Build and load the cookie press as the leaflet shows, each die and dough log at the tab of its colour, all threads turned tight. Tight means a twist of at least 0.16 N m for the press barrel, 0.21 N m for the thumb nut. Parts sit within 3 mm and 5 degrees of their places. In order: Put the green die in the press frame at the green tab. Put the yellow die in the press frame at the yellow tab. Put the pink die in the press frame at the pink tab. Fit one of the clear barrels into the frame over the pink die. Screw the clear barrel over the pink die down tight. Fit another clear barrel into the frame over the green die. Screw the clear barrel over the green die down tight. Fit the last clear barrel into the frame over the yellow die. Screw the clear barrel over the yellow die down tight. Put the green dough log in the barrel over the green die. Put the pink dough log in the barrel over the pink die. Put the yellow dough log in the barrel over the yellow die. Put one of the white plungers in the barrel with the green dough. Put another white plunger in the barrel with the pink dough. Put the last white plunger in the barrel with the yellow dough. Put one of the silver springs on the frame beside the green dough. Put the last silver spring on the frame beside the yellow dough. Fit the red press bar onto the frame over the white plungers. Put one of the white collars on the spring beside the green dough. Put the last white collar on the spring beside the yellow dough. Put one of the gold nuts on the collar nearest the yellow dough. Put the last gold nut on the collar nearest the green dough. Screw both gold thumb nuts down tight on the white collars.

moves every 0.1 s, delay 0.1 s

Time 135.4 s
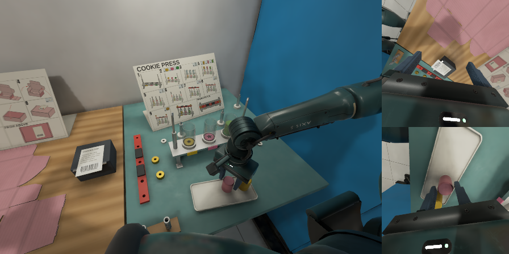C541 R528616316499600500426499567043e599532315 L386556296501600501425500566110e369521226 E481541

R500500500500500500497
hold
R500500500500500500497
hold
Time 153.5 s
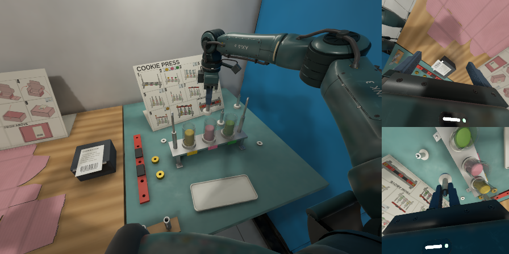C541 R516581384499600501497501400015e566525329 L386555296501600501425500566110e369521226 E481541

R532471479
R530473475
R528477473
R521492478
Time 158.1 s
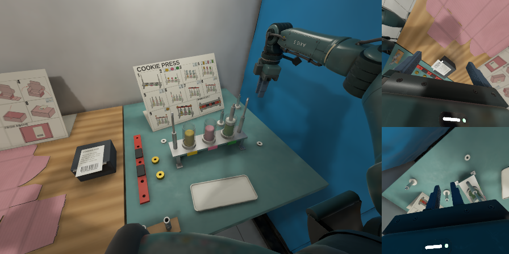C541 R568582396499600500497500400025e587529322 L386556296501600501425500566110e369521226 E481541

R503533503501500499500
R501518501
hold
R500500500
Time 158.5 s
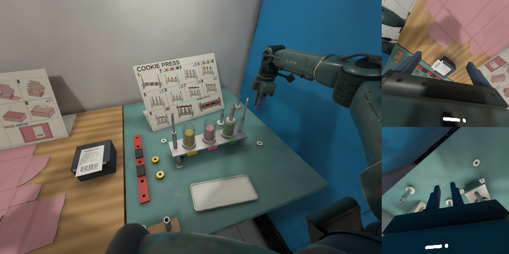C541 R570597398500600501497501400025e585534324 L386556296501600501425500566110e369521226 E481541

hold
hold
B503495505
B508488515
B514480524
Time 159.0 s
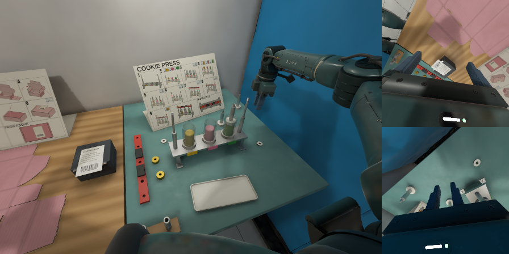C541 R571596398500600501497501400025e586534324 L386556296501600501425500566110e369521226 E481541

B518474531
B521471535
B521471535
B518474532
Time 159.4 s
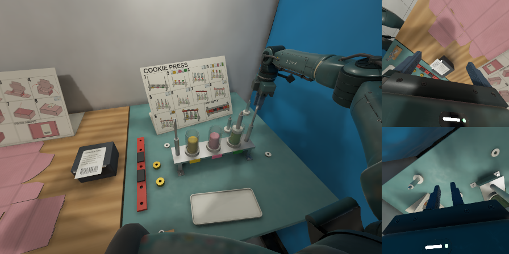C541 R570597398500600501497501400025e585534324 L386556296501600501425500566110e369521226 E481541

B514479525
B509486517
hold
hold
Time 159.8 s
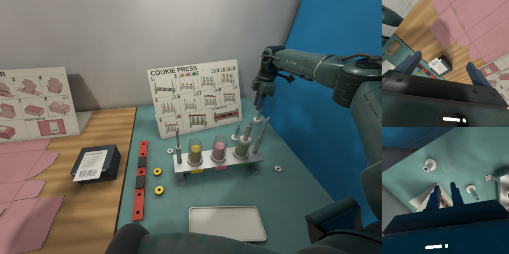C541 R570597398500600501497501400025e585534323 L386556296501600501425500566110e369521225 E481541

hold
hold
hold
hold
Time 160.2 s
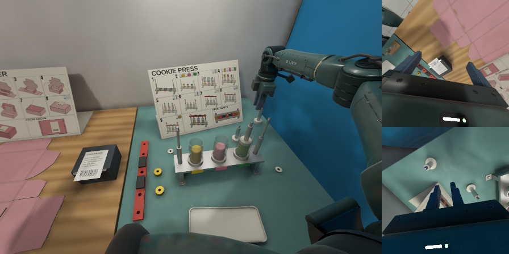C541 R570597398500600501497501400025e585534324 L386556296501600501425500566110e369521226 E481541

hold
R504501503502489499507
R509502507504477498500
R512503510504469496500
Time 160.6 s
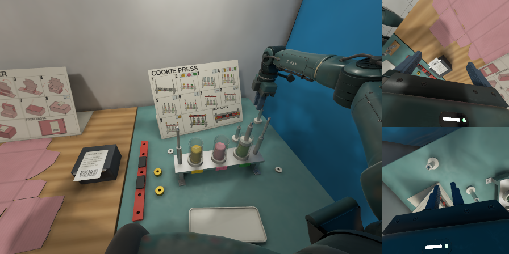C541 R572597399501600503509503400031e586534324 L386556296501600501425500566110e369521226 E481541

R513503511505464495500
R513503512505462495500
R514503512504462494500
R514503512504462492500
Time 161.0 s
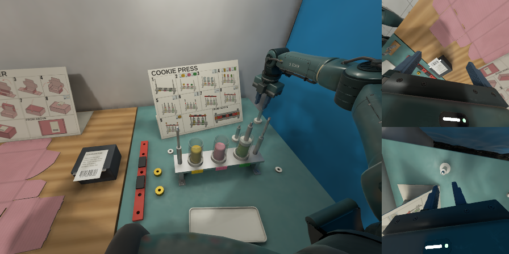C541 R577598404504599512559508419032e587536323 L386556296501600501425500566110e369521226 E481541

R513503511504463492500
R511502509503470493500
R508502506502479494500
R504502503501489497500
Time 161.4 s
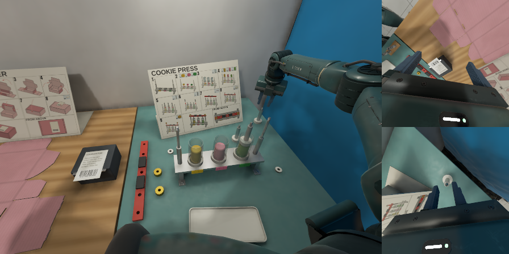C541 R582599408507598521590502457032e588537323 L386556296501600501425500566110e369521226 E481541

R501501501501496499500
hold
hold
hold
R499506500
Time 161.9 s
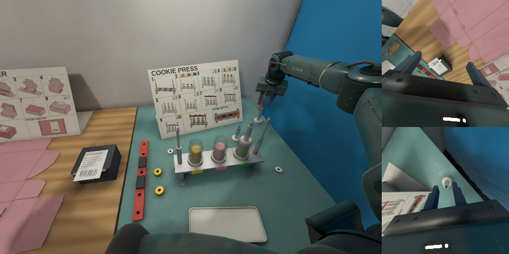C541 R583600409508597523593501463032e588537322 L386556296501600501425500566110e369521226 E481541

R499513500
R499522500
R499527500
R500523500
